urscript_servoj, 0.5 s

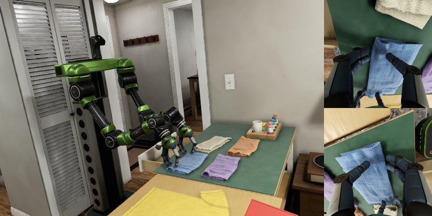R joints -2 28 89 -11 -74 -165, 690 -213 853, 8 -2 -100, -97 23 -8, 36, tips 0 -27 145, 12 26 146, -12 26 147. L joints -27 39 70 -20 -71 -152, 698 -43 854, 7 0 -100, 100 3 7, 35, tips 0 27 146, 12 -26 147, -12 -26 147. Torso joints 516. Base. Camera 1378 -1255 1437, -55 81 -22, 83 54 -12
servoj([-0.0420, 0.4810, 1.5616, -0.1937, -1.2940, -2.8835]) # right
rq_move(182) # right
set_thumb([0.000, -0.027, 0.145]) # right
set_index([0.012, 0.026, 0.146]) # right
set_middle([-0.012, 0.026, 0.147]) # right
servoj([-0.4670, 0.6840, 1.2221, -0.3567, -1.2305, -2.6506]) # left
rq_move(184) # left
set_thumb([0.000, 0.027, 0.146]) # left
set_index([0.012, -0.026, 0.147]) # left
set_middle([-0.012, -0.026, 0.147]) # left
set_torso([0.516])
set_base([0.000, 0.000, 0.0000])

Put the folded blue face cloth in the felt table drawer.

servoj([-0.0434, 0.4759, 1.5506, -0.1958, -1.2771, -2.8791]) # right
set_middle([-0.012, 0.027, 0.147]) # right
servoj([-0.4666, 0.6815, 1.2069, -0.3591, -1.2121, -2.6436]) # left
set_thumb([0.000, 0.027, 0.145]) # left
set_middle([-0.012, -0.025, 0.147]) # left
